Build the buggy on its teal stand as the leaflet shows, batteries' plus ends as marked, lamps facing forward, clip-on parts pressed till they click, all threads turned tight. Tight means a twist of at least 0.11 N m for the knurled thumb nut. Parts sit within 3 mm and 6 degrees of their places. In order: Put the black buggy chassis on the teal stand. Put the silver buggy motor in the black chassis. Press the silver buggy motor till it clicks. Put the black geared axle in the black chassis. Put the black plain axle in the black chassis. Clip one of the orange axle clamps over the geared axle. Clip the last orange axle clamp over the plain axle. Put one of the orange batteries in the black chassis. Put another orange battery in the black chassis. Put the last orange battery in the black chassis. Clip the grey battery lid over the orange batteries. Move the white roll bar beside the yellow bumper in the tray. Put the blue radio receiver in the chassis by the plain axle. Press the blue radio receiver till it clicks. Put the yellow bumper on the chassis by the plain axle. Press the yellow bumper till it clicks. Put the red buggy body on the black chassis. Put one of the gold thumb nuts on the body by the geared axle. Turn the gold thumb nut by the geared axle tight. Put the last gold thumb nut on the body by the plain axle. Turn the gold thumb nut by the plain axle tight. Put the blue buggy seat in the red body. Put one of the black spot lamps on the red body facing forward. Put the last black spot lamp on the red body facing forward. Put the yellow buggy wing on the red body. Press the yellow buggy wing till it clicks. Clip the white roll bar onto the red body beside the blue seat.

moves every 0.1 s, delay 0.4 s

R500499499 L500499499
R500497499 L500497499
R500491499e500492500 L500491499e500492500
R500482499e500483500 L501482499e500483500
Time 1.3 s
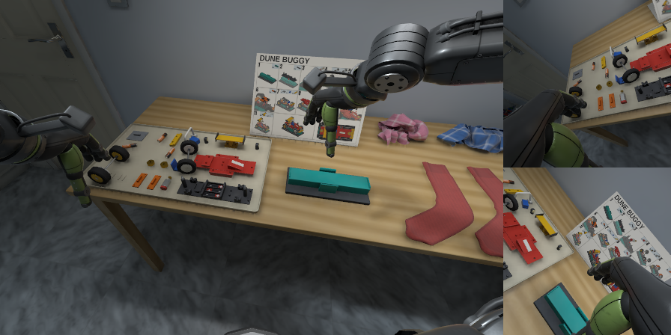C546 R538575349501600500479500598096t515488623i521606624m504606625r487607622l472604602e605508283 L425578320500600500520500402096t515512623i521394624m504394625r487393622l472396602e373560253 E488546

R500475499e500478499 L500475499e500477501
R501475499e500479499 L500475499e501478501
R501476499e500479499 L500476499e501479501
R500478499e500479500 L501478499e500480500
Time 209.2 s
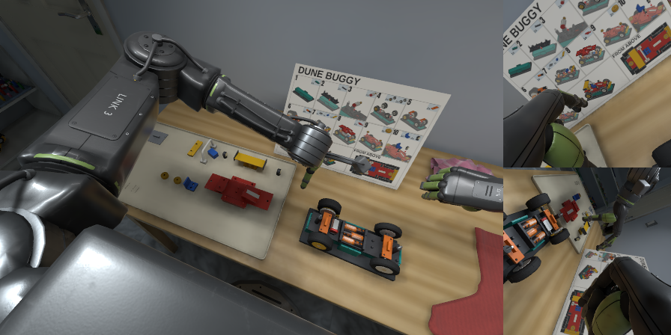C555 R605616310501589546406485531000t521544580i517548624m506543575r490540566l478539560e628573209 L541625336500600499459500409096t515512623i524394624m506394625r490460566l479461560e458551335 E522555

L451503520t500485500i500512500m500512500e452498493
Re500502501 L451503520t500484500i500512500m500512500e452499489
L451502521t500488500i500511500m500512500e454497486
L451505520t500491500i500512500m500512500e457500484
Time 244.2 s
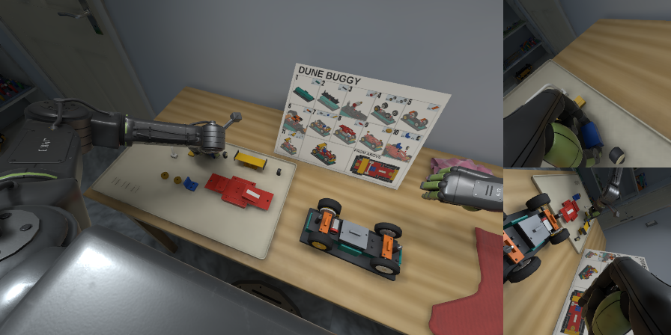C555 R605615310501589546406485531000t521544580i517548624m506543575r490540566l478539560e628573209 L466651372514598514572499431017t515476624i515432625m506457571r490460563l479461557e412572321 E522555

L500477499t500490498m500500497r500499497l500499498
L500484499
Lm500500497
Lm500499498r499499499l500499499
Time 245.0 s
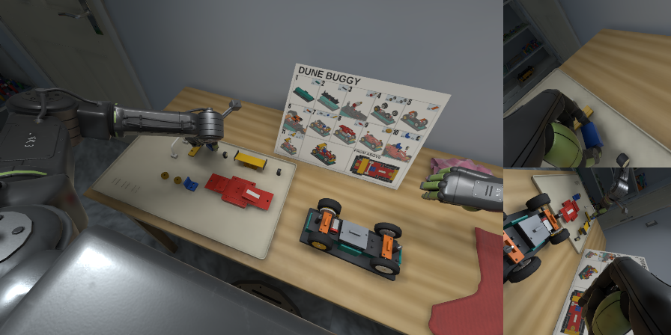C555 R605616310501589546406485531000t521544580i517548624m506543575r490540566l478539560e628573209 L466640372514598514572500431017t515476624i515432625m506456564r490459557l479460552e410567321 E522555

L530486478500510500500
L538489472500512500500e516500509
L541491470501513499500
L541492470501513499500
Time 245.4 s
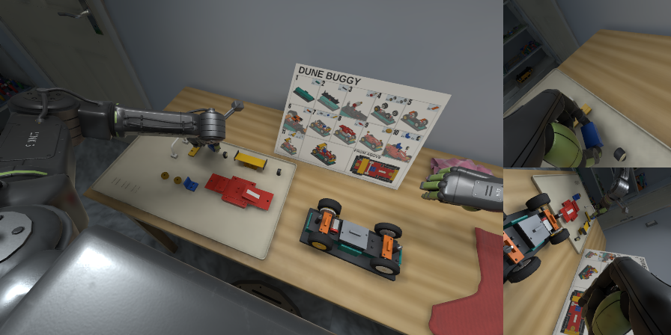C555 R605615310501589546406485531000t521544580i517548624m506543575r490540566l478539560e628573209 L472637367515598513567499426018t515476624i515432625m506455563r490458556l478458551e411567322 E522555

L541493469500513500500
L542493469500514500500e529504511
L541493469500514499500e531502510
L541494469500513499500e533504509
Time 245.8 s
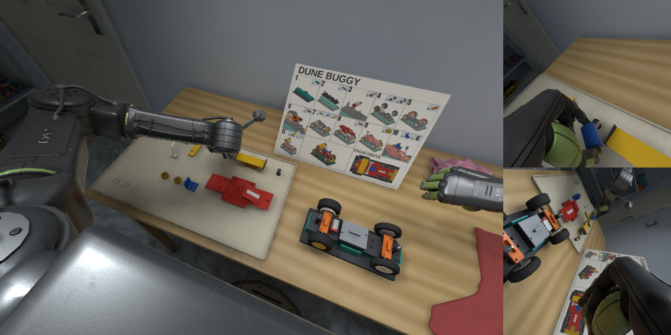C555 R605616310501589546406485531000t521544580i517548624m506543575r490540566l478539560e628573209 L489634355517598510552500415018t515476624i515432625m506455563r490458556l478458551e418569326 E522555

L541494469499513500500e535506507
L541495469499513500500e537505506
L541495470500513499500e538504504
L541495470500513499500e539504502
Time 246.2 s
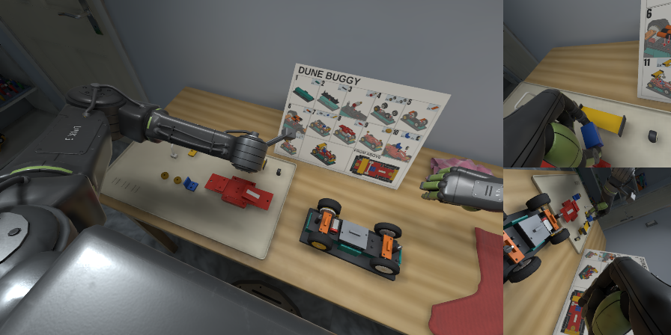C555 R605616310501589546406485531000t521544580i517548624m506543575r490540566l478539560e628573209 L505632343519598508536500407018t515476624i515432625m506455563r490458556l478458551e431570330 E522555

L541494469500513499500e540504500
L541495469500513499500e540503498
L541496470500513499500e540502496
L541495470500513499500e540501494
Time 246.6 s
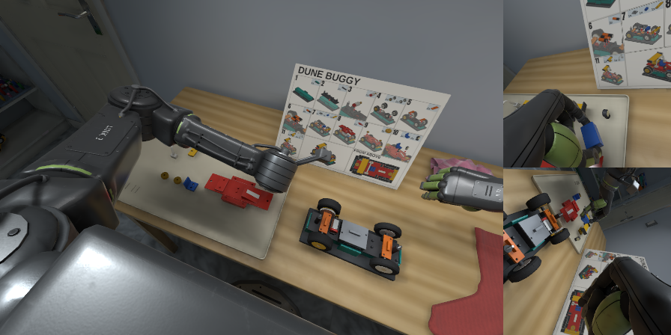C555 R605616310501589546406485531000t521544580i517548624m506543575r490540566l478539560e628573209 L526629328520598503515500401018t515476624i515432625m506455563r490458556l478458551e447573332 E522555

L541496469500513499500e539501492
L541495470500513499500e539499490
L541495470500514500500
L541496469500514500500
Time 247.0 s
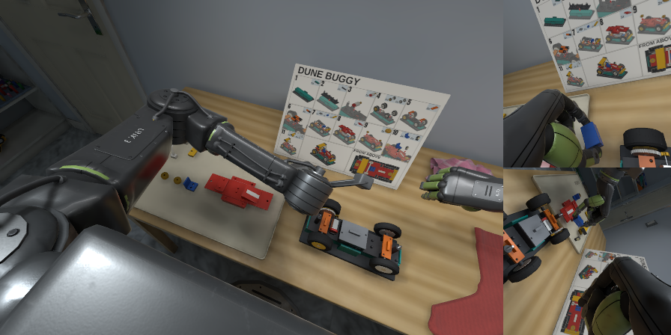C555 R605616310501589546406485531000t521544580i517548624m506543575r490540566l478539560e628573209 L544628315521598499496500400018t515476624i515432625m506455563r490458556l478458551e465573330 E522555

L541497469500513499500e534507482
L539497470500513499500e529518478
L535497474500511499500e522525477
L529499478499509499500e518524477
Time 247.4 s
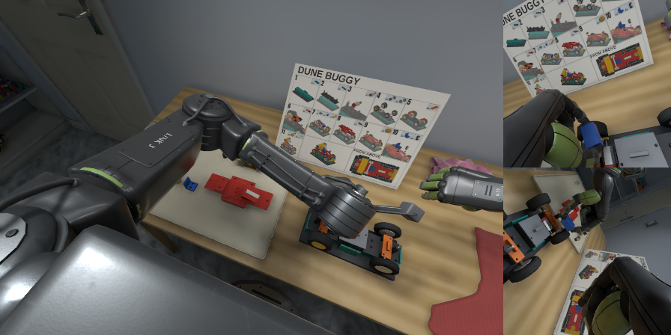C555 R605616310501589546406485531000t521544580i517548624m506543575r490540566l478539560e627573209 L562627301520598495476500403018t515476624i515432625m506455563r490458556l478458551e481573325 E522555

L519503485500506499500e512516484
L510507491500504499500
L504505496500502499500
hold
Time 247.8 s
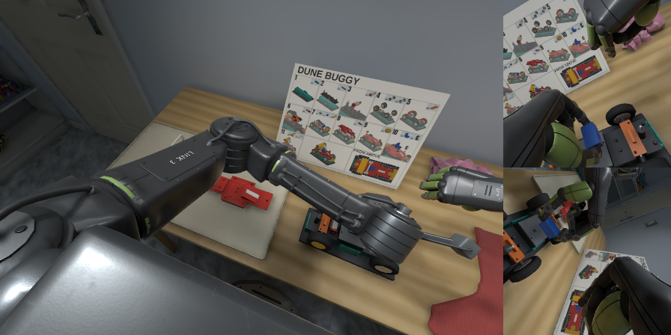C555 R605616310501589546406485531000t521544580i517548624m506543575r490540566l478539560e627573209 L575626292520598491462499407018t515476624i515432625m506455563r490458556l478458551e491582316 E522555

hold
hold
hold
L498499500
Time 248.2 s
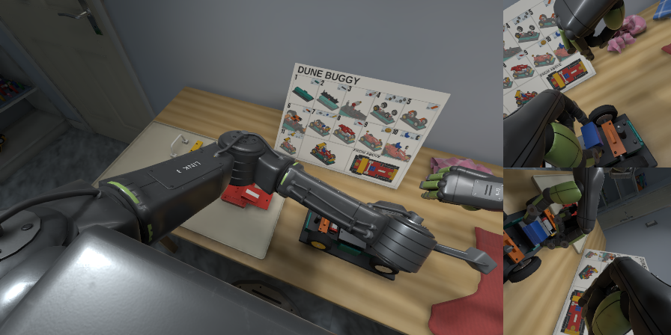C555 R605615310501589546406485531000t521544580i517548624m506543575r490540566l478539560e627573209 L579628289520598490459500409018t515476624i515432625m506455563r490458556l478458551e493584314 E522555

L497499500
hold
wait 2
L498499499501500504500
L498500499503499508500
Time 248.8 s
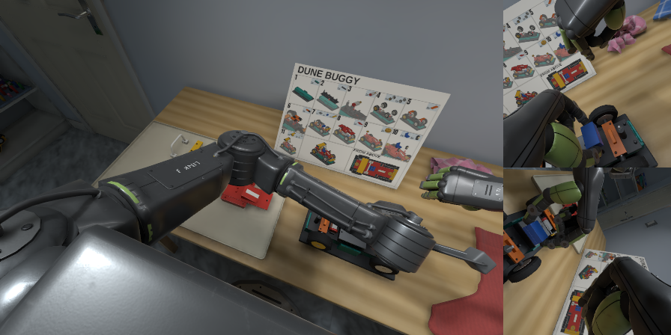C555 R605615310501589546406485531000t521544580i517548624m506543575r490540566l478539560e627573209 L578628290520597491459500409018t515476624i515432625m506455563r490458556l478458551e493584314 E522555

L498500499503499510500
L498501499503499510500
L498507499
L498514499501500502500e501510493
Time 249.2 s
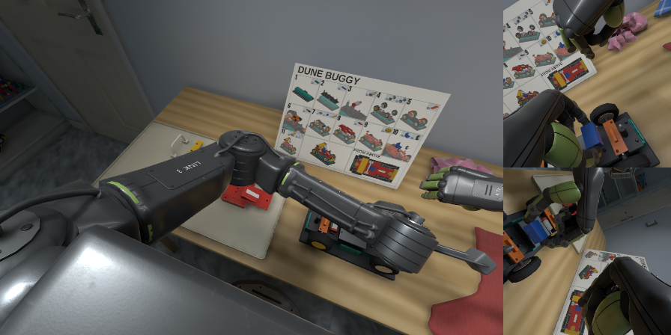C555 R605615310501589546406485531000t521544580i517548624m506543575r490540566l478539560e627573209 L578628290515599493460499409018t515476624i515432625m506455563r490458556l478458551e495583313 E522555

L498517500e496518491
L499516500e495520490
L499512500e497516491
L500507499e498511493
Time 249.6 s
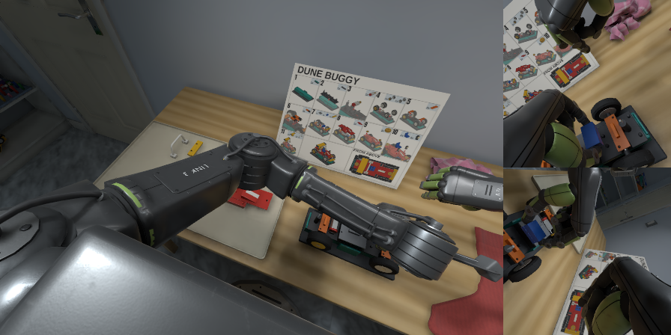C555 R605615310501589546406485531000t521544580i517548624m506543575r490540566l478539560e627573209 L577632290505600495460498408018t515476624i515432625m506455563r490458556l478458551e498584310 E522555

L500504500
L500503500
hold
hold
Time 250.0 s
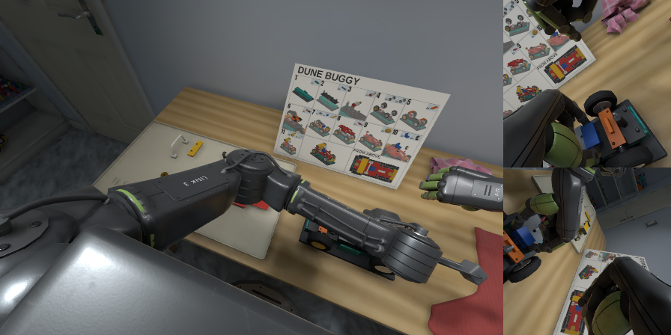C555 R605616310501589546406485531000t521544580i517548624m506543575r490540566l478539560e627573209 L577638290505600495460498408018t515476624i515432625m506455563r490458556l478458551e496591306 E522555

L499499499
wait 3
L498499500498500495500
L497499499496500490500
L497500500495500487500
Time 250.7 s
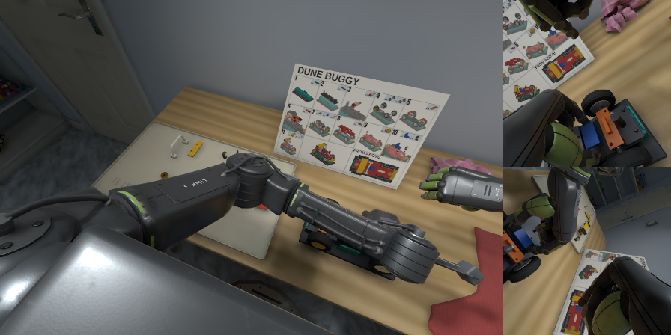C555 R605616310501589546406485531000t521544580i517548624m506543575r490540566l478539560e627574209 L578639290505600495460498408018t515476624i515432625m506455563r490458556l478458551e496592306 E522555

L497500499496500488500
L498501500498500493500
L499503499
L499504499
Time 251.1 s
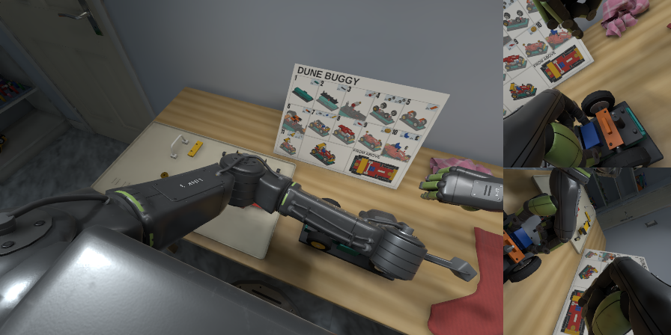C555 R605616310501589546406485531000t521544580i517548624m506543575r490540566l478539560e627574209 L578639290517598491460498408018t515476624i515432625m506455563r490458556l478458551e490595308 E522555

L499503499
hold
hold
Lt501492499i501507499r500499500
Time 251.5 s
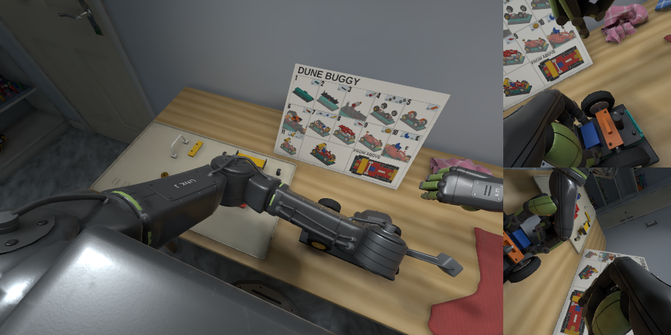C555 R605616310501589546406485531000t521544580i517548624m506543575r490540566l478539560e627574209 L578640290523597489460499408018t515476624i515432625m506455563r490458556l478458551e488597308 E522555

Lt500497500i500502500r500499500
L499499499t500501500i500499500r500501500
Lt500504500i500497500r500501500
L499497500t500504500i500497500
L499494500
L499492500t500502500m500500501r500500501l500500501
L499491499i500499500m500501502r500500502
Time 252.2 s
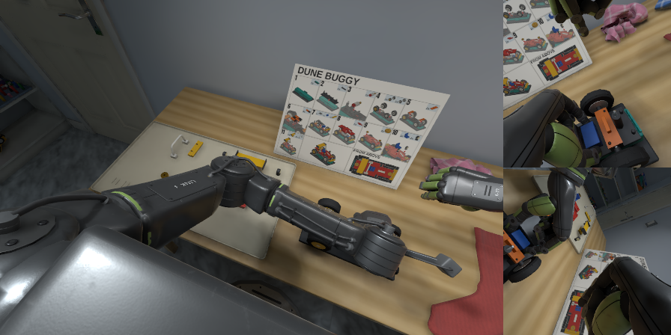C555 R605616310501589546406485531000t521544580i517548624m506543575r490540566l478539560e627574209 L578641289523597489460499408021t515478624i515429625m506455563r490458556l478458551e488597308 E522555

L499486499i500498500m500501506r500500504l500501503
L499482499m500502507r500501503l501503504e504492505
L499486500m500501507r500501506l501502505
Li500499500m500500506l500500502
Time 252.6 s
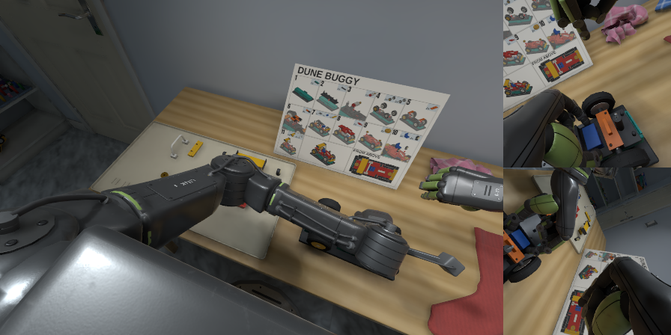C555 R605616310501589546406485531000t521544580i517548624m506543575r490540566l478539560e627574209 L578638290523597489460499408024t514480624i515428625m506455564r490458557l478458551e488596309 E522555

Lr500501505l500500502
Lr500500502l501501502
L497498500t501506500i500494500r500500502l501501503
L491490505t501518500i500482500
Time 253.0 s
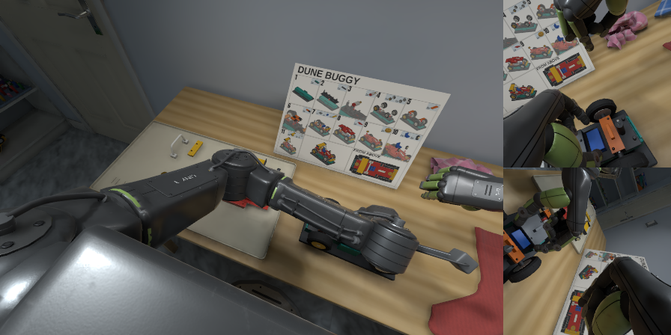C555 R605615310501589546406485531000t521544580i517548624m506543575r490540566l478539560e627573209 L578633290523597489460499408024t514481624i515426625m506457572r490459563l478461556e489593310 E522555

L482482511501500502500t500521500i500480500
L471483519501500503500t500516500i500485500
L461488526501500504500l500500501e470491522
L456493529502500505500e464491523
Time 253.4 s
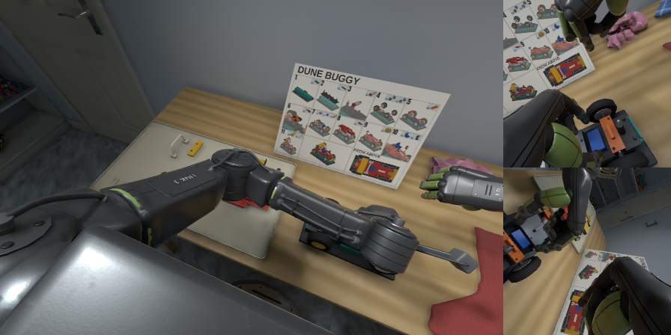C555 R605615310501589546406485531000t521544580i517548624m506543575r490540566l478539560e627573209 L576632290523597489460499408034t515487624i515419626m506456574r490460566l479461559e488593311 E522555

L456495530502500505500e462491520
L456498529502500505500e459492517
L456498529502500504500e458490515
L456500529502500505500
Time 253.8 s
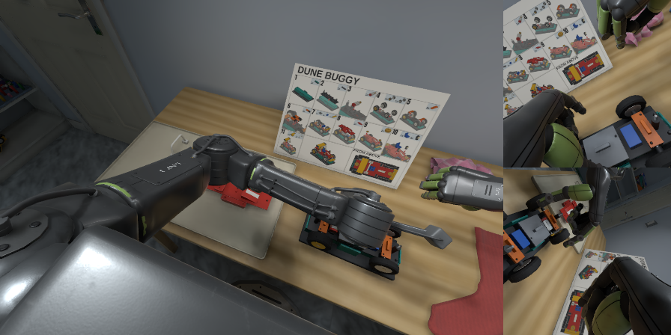C555 R605615310501589546406485531000t521544580i517548624m506543575r490540566l478539560e627573209 L562626301517598491460499408058t515503624i515404626m506456574r490460566l479461560e476590320 E522555

L456501529502500505500
L455501529502500505500
L455501529502500505500e454487504
L456501530502500504500e455485501
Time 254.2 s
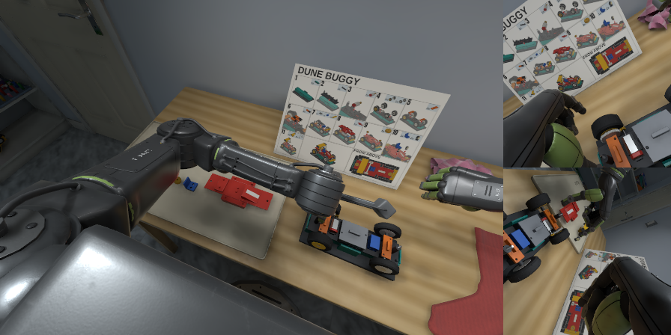C555 R605616310501589546406485531000t521544580i517548624m506543575r490540566l478539560e628573209 L541626315510599494460499408058t515503624i515404626m506456574r490460566l479461560e457586326 E522555

L456502530502500504500e456484498
L456503529502500505500
R498499499499499500500 L456503529502500505500
R492502494496495503500 L456503529502500504500
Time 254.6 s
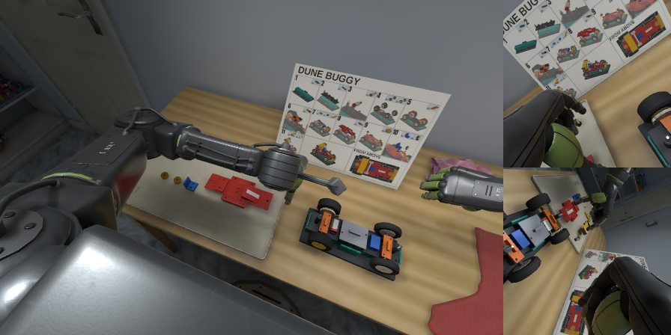C555 R605615310501589546406485531000t521544580i517548624m506543575r490540566l478539560e628573209 L522627328503600497460499408058t515503624i515404626m506456574r490460566l479461560e437581328 E522555

R485505489493491507500 L455504529502500504500
R482508487492488509500 L455504529502500505500
R482509488491487508500 L456504529502500505500e470484487
R483510488490488508500 L457504529502500505500e473484487
